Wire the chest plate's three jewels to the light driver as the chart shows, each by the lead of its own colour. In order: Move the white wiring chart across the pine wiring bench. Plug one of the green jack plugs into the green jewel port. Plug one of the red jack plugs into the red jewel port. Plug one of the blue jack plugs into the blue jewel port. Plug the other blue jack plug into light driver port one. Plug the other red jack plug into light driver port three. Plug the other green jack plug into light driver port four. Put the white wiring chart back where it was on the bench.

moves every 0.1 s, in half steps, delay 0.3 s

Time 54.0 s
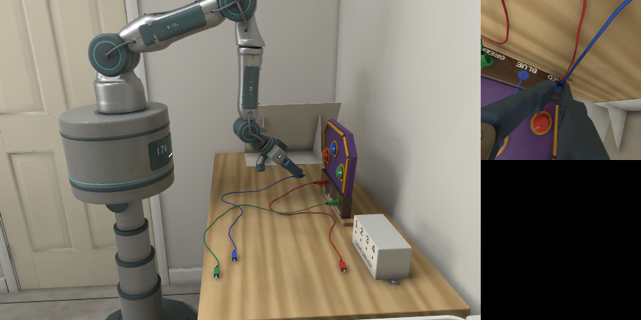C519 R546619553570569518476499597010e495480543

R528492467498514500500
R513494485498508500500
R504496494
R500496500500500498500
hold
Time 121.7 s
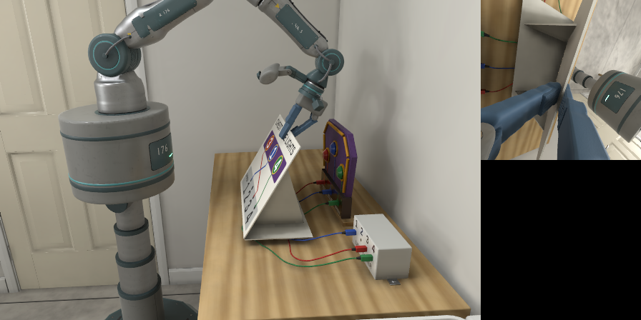C519 R527579528449586500414449499002e487462538

hold
hold
R498498500
hold
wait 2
R494498501
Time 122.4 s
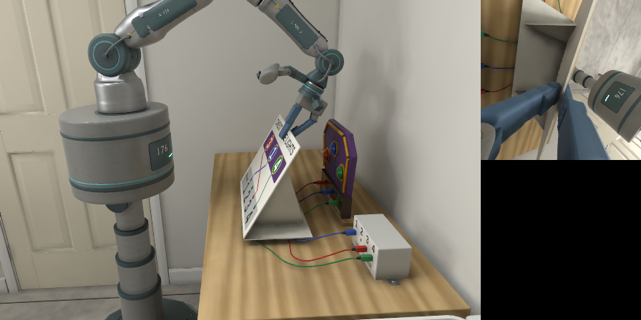C519 R527580528449586500414449499002e487462538

R492502502
R492504502
R492506500
R494506499
R494504499
R494502501
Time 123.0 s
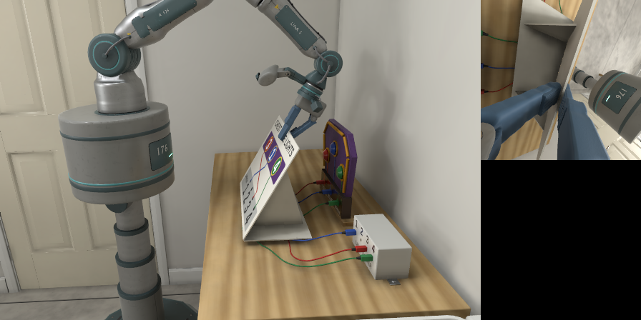C519 R526581529450586500414450499002e487462538

R498496500
R498496500
hold
R496496499
hold
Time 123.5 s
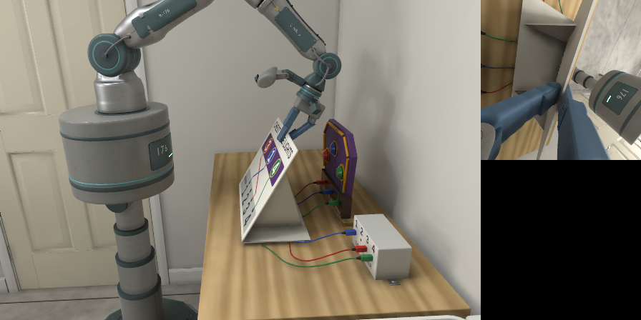C519 R526582529449586500414449499002e487463538

hold
R496498499500500498517
R494496499
R494496501500500500500
hold
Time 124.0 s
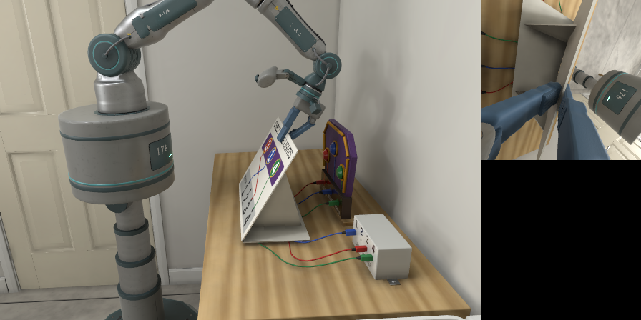C519 R525582528449586500414449499002e487463538

hold
R498498498
hold
hold
hold
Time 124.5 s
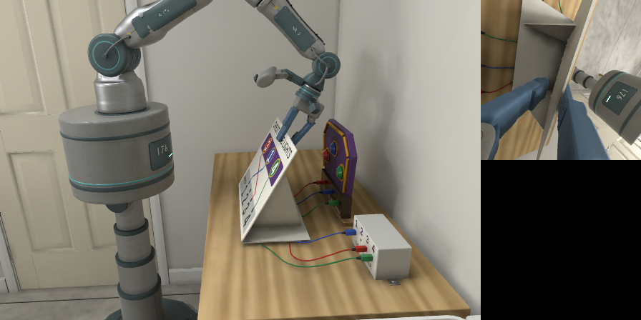C519 R525582529450586500414450499023e487462538

R504484499
R508466498
R511448492
R507436482496500499500
R490430459489500498500
R477430437485500495540
R490442418479500488540
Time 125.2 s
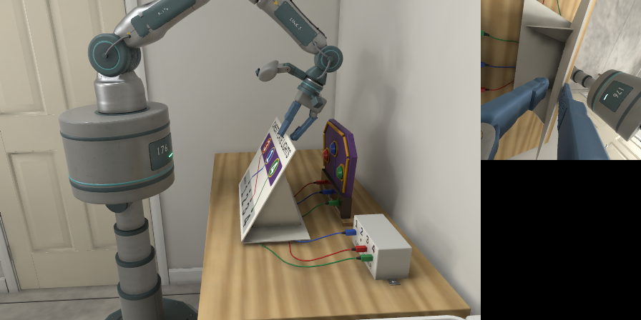C519 R527576528450586500414450499023e485460538

R516458411474498483540
R533472415474498480540
R539480420477498482532
R531484440481500485500
R519488463486500490500
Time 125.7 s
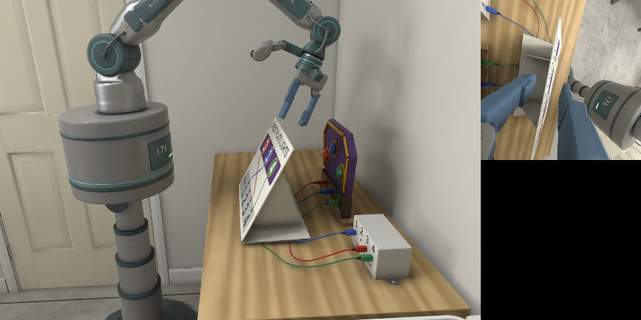C519 R527560511457589486409458506058e477448535

R508494483
hold
hold
hold
hold
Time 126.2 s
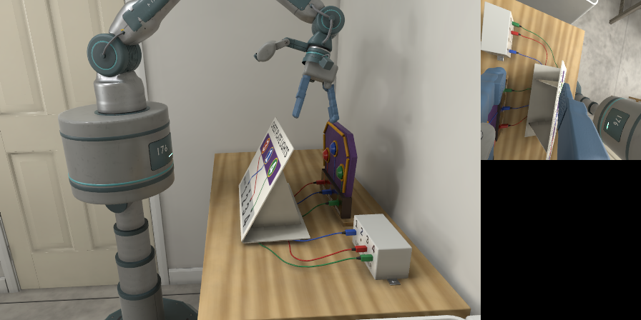C519 R534557497468591473405470511090e475447533

hold
hold
hold
hold
hold
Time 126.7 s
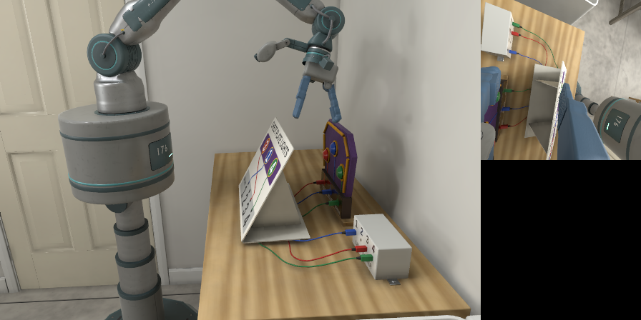C519 R534557497468591473405469511090e475447533

hold
hold
hold
hold
hold
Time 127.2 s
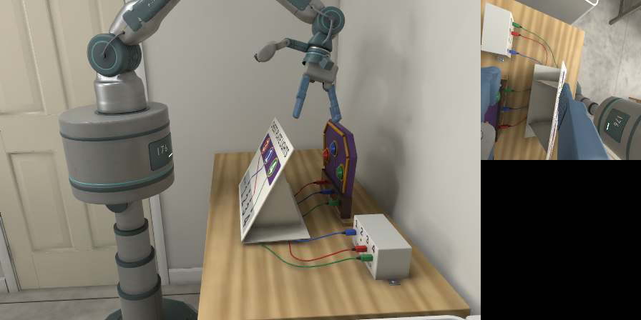C519 R534557497468591473405469511090e475447533

done
